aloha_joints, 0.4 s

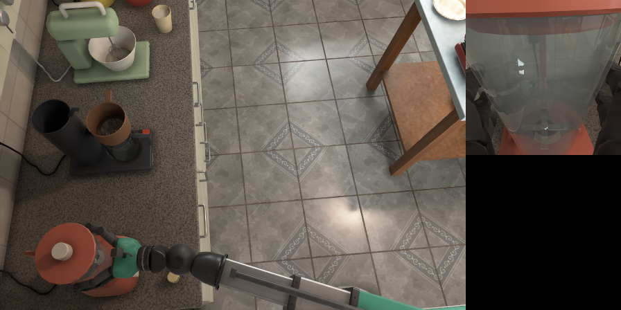R joints -69 105 139 70 -16 19, 340 918 221, 11 99 -9, 99 -11 0, 126, tips 18 -73 147, 18 72 147, -18 71 147, -18 -72 147. Torso joints 813. Camera 206 549 1095, 39 -2 -92, -8 -100 -1
[-1.200, 0.105, 0.139, 1.228, -0.272, 0.333, 1.00, 0.018, -0.073, 0.147, 0.018, 0.072, 0.147, -0.018, 0.071, 0.147, -0.018, -0.072, 0.147, 0.813]

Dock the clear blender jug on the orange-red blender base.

[-1.196, 0.100, 0.134, 1.238, -0.275, 0.324, 1.00, 0.018, -0.074, 0.147, 0.018, 0.073, 0.147, -0.018, 0.074, 0.147, -0.018, -0.073, 0.147, 0.813]
